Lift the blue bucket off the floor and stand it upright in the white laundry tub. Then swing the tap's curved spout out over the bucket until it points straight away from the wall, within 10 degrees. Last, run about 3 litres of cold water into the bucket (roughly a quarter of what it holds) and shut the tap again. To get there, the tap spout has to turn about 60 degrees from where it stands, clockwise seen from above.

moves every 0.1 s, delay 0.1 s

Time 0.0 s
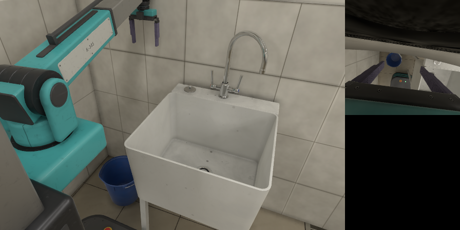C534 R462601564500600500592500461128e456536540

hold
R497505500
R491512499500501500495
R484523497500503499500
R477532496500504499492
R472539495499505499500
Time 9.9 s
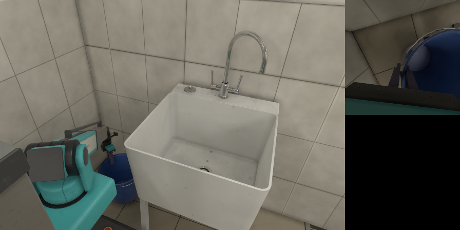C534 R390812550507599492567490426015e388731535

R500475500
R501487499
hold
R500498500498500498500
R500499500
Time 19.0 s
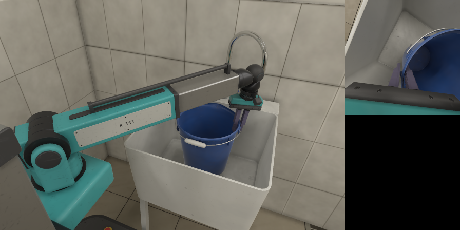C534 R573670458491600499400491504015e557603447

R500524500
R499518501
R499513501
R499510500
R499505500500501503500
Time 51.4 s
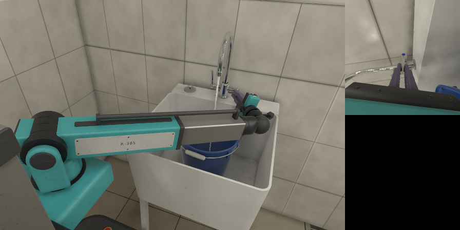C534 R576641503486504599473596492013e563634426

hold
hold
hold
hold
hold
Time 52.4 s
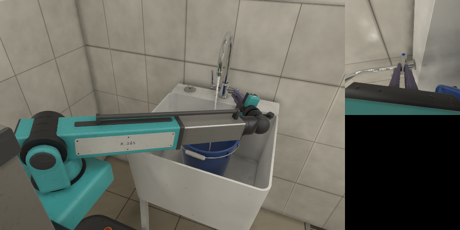C534 R576641503486504599473596492013e563634426

hold
hold
hold
hold
hold
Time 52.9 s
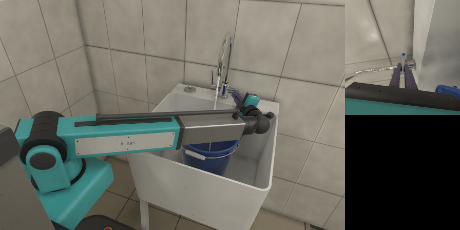C534 R576641503486504599473596492013e563634426

hold
hold
hold
hold
hold
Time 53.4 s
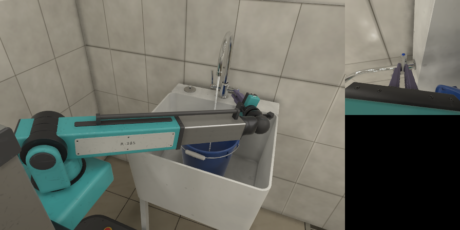C534 R576641503486504599473596492013e563634426

hold
hold
hold
hold
hold
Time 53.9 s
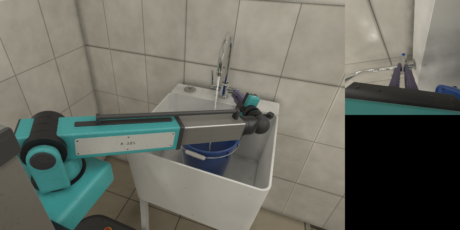C534 R576641503486504599473596492013e563634426

hold
hold
hold
hold
hold
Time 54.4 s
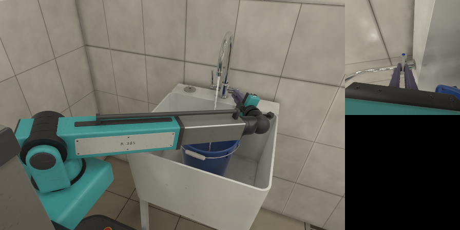C534 R576641503486504599473596492013e563634426

hold
hold
hold
hold
hold
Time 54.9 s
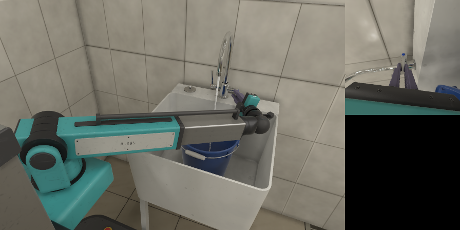C534 R576641503486504599473596492013e563634426

hold
hold
hold
hold
hold
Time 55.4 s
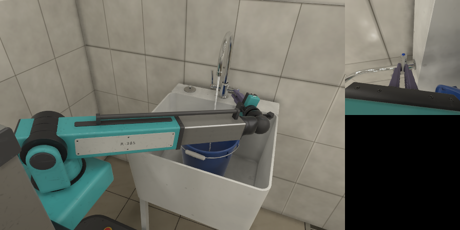C534 R576641503486504599473596492013e563634426

hold
hold
hold
hold
hold
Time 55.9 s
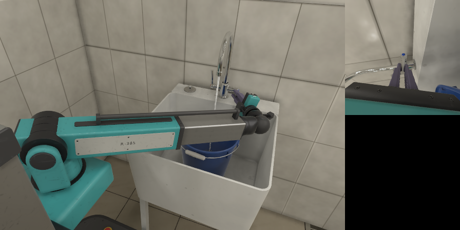C534 R576641503486504599473596492013e563634426

hold
hold
hold
hold
hold
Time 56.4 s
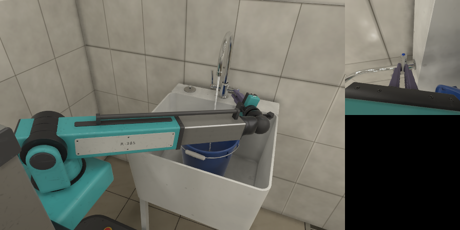C534 R576641503486504599473596492013e563634426

hold
hold
hold
hold
hold
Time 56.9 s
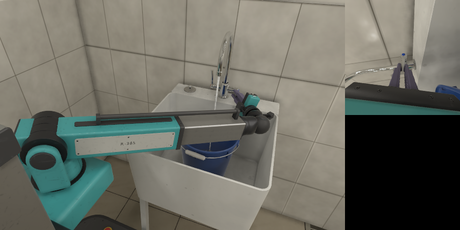C534 R576641503486504599473596492013e563634426

hold
hold
hold
hold
hold
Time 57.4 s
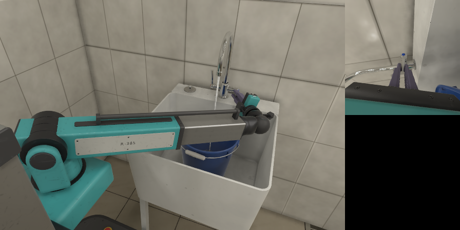C534 R576641503486504599473596492013e563634426

hold
hold
hold
hold
hold
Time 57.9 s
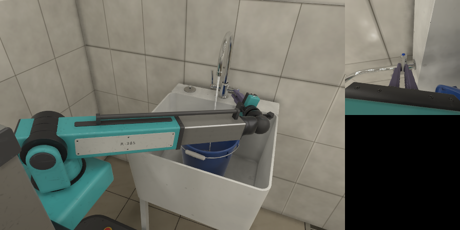C534 R576641503486504599473596492013e563634426

hold
hold
hold
hold
hold
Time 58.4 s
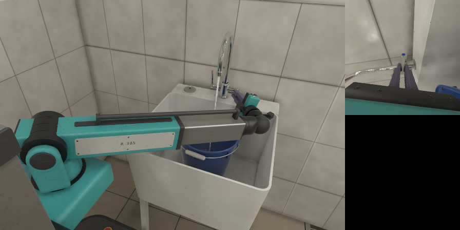C534 R576641503486504599473596492013e563634426

hold
hold
hold
hold
hold
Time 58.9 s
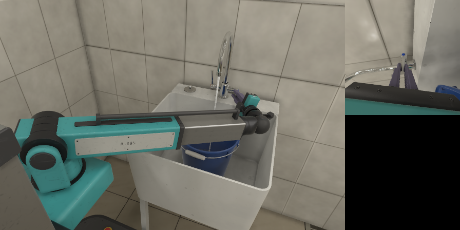C534 R576641503486504599473596492013e563634426

hold
hold
hold
hold
hold
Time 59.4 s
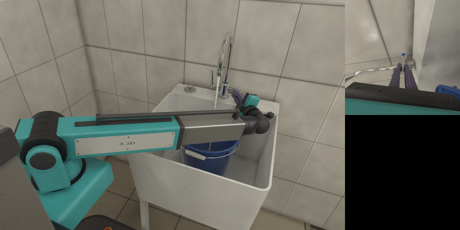C534 R576641503486504599473596492013e563634426

hold
hold
hold
hold
hold
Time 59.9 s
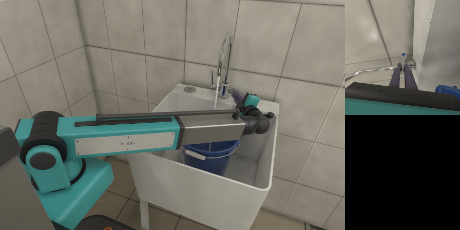C534 R576641503486504599473596492013e563634426

hold
hold
hold
hold
hold
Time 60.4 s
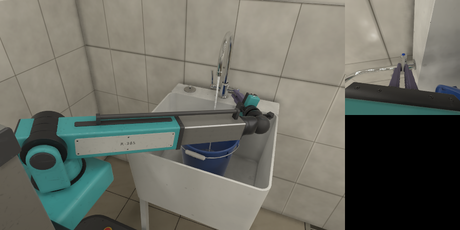C534 R576641503486504599473596492013e563634426

hold
hold
hold
hold
hold
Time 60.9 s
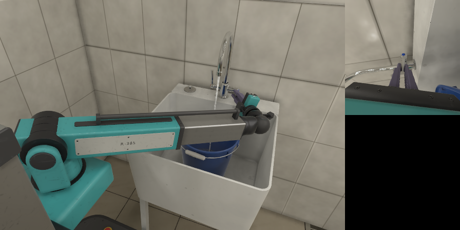C534 R576641503486504599473596492013e563634426

hold
hold
hold
hold
hold
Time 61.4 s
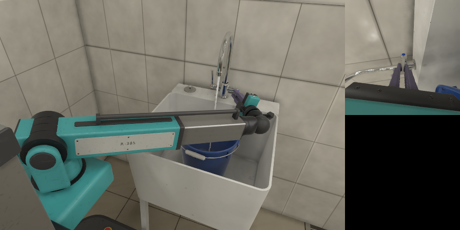C534 R576641503486504599473596492013e563634426

hold
hold
hold
hold
hold
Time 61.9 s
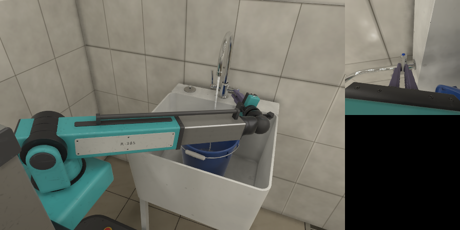C534 R576641503486504599473596492013e563634426

hold
hold
hold
hold
hold
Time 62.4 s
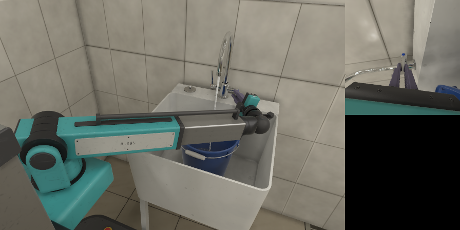C534 R576641503486504599473596492013e563634426

hold
hold
hold
hold
hold
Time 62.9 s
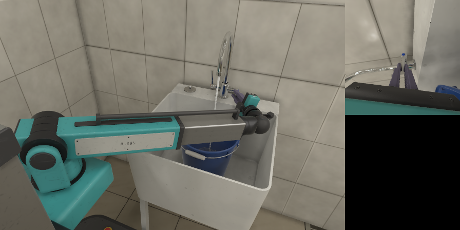C534 R576641503486504599473596492013e563634426

hold
hold
hold
hold
hold
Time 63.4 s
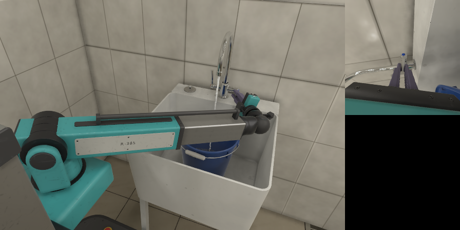C534 R576641503486504599473596492013e563634426

hold
hold
hold
hold
hold
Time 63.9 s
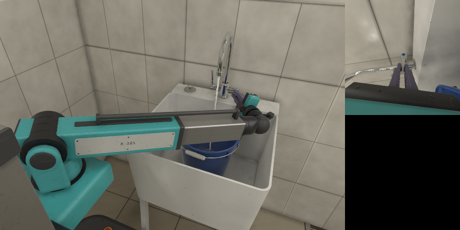C534 R576641503486504599473596492013e563634426

hold
hold
hold
hold
hold
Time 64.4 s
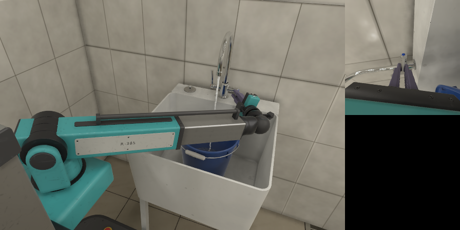C534 R576641503486504599473596492013e563634426

hold
hold
hold
hold
hold
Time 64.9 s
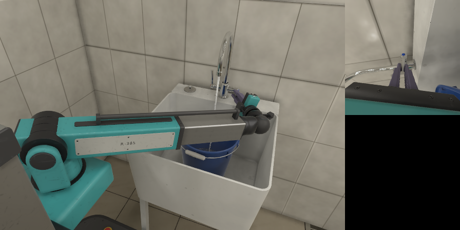C534 R576641503486504599473596492013e563634426

hold
hold
hold
hold
hold
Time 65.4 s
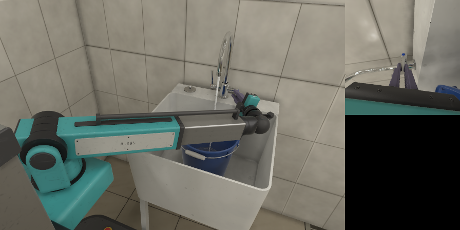C534 R576641503486504599473596492013e563634426

hold
hold
hold
hold
hold
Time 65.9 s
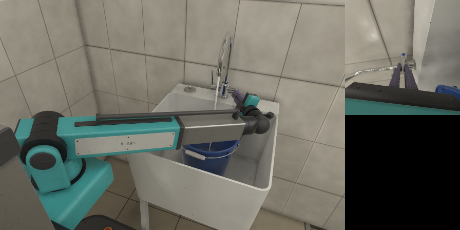C534 R576641503486504599473596492013e563634426

hold
hold
hold
hold
hold
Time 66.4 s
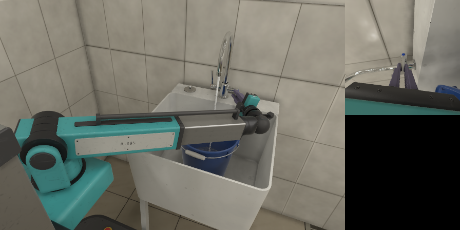C534 R576641503486504599473596492013e563634426

hold
hold
hold
hold
hold
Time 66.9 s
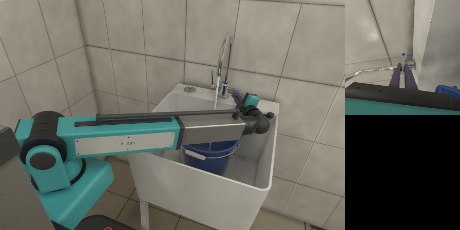C534 R576641503486504599473596492013e563634426

hold
hold
hold
hold
hold
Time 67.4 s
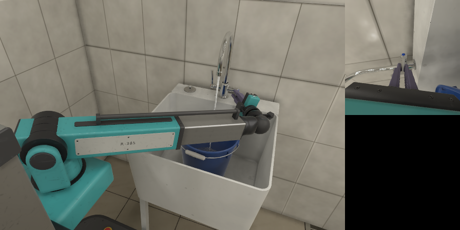C534 R576641503486504599473596492013e563634426

hold
hold
hold
hold
hold
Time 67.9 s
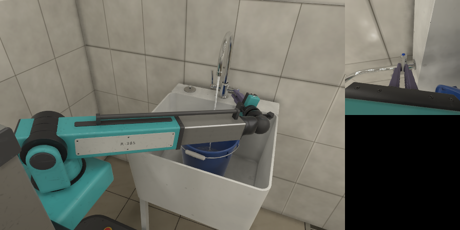C534 R576641503486504599473596492013e563634426

hold
hold
hold
hold
hold
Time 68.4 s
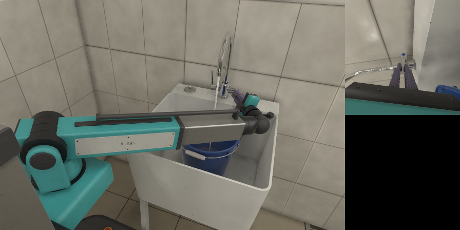C534 R576641503486504599473596492013e563634426

hold
hold
hold
hold
hold
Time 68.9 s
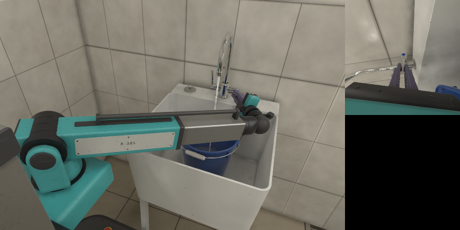C534 R576641503486504599473596492013e563634426

hold
hold
hold
hold
hold
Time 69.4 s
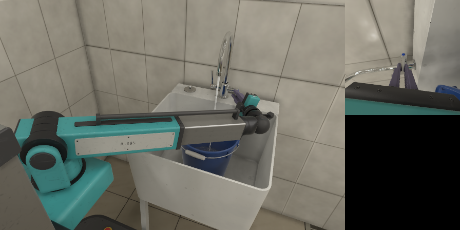C534 R576641503486504599473596492013e563634426

hold
hold
hold
hold
hold
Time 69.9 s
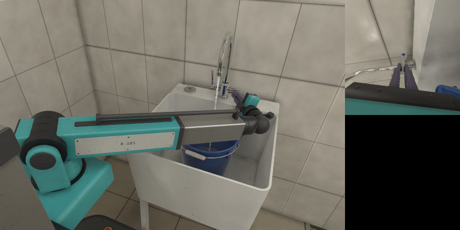C534 R576641503486504599473596492013e563634426

hold
hold
hold
hold
hold
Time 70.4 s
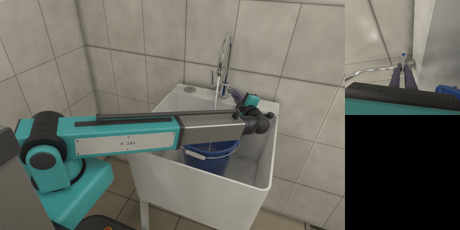C534 R576641503486504599473596492013e563634426

hold
hold
hold
hold
hold
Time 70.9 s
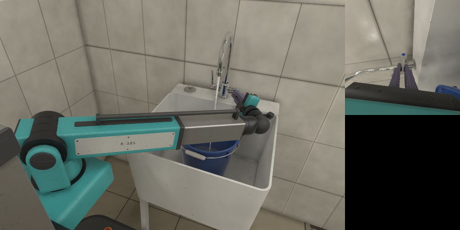C534 R576641503486504599473596492013e563634426

hold
hold
hold
hold
hold
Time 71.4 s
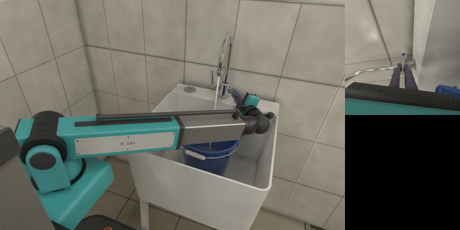C534 R576641503486504599473596492013e562634426

hold
hold
hold
hold
hold
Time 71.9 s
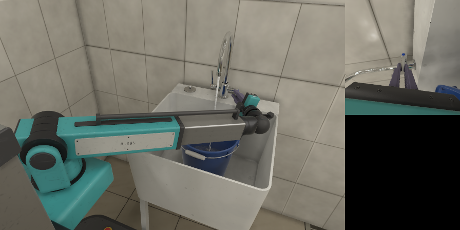C534 R576641503486504599473596492013e562634426

hold
hold
hold
hold
hold
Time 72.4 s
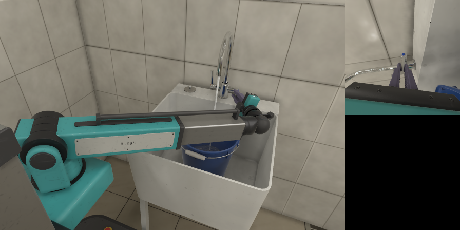C534 R576641503486504599473596492013e562634426

hold
hold
hold
hold
hold
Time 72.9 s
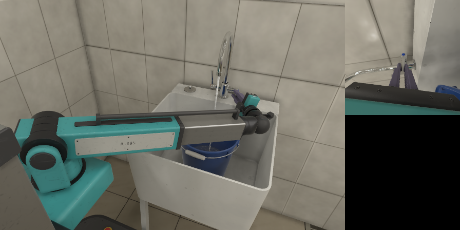C534 R576641503486504599473596492013e562634426

hold
hold
hold
hold
hold
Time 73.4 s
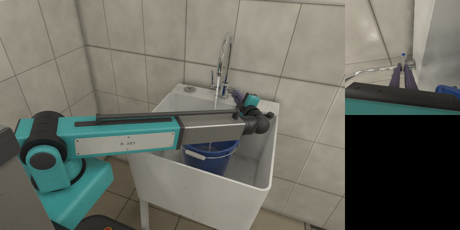C534 R576641503486504599473596492013e562634426

hold
hold
hold
hold
hold
